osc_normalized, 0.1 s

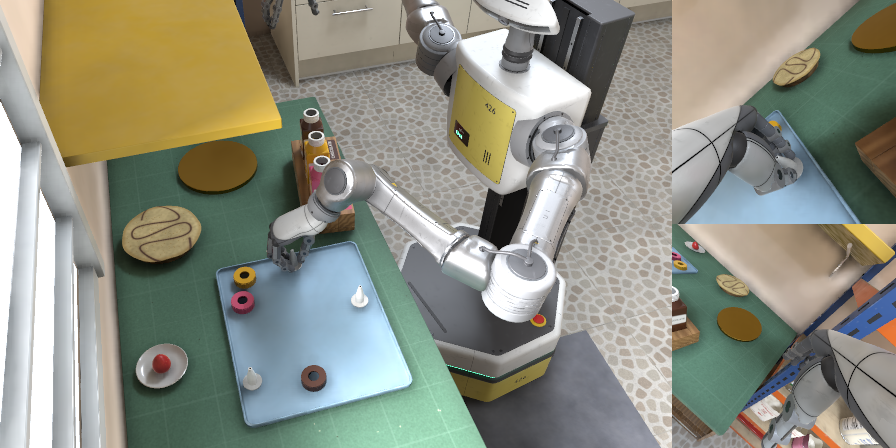R 407 -419 1064, 0 0 -100, 100 0 0, 104, tips 9 -10 133, 25 112 135, 7 113 135, -11 113 131. L 664 134 856, 0 0 -100, -96 30 0, 11, tips 16 -35 134, 25 -61 136, 7 -61 135, -11 -56 132. Base. Camera 960 938 1815, -31 -63 -71, -90 44 0

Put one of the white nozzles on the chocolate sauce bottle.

[0.000, 0.000, 0.000, 0.000, 0.000, 0.000, -1.00, 0.000, 0.000, 0.000, 0.000, 0.000, 0.000, 0.000, 0.000, 0.000, 0.000, 0.000, 0.000, -0.003, 0.000, 0.064, 0.000, 0.000, 0.000, 1.00, 0.000, 0.000, 0.000, 0.002, 0.008, -0.006, 0.000, 0.000, 0.000, 0.000, 0.000, 0.000, 0.000, 0.000, 0.000]
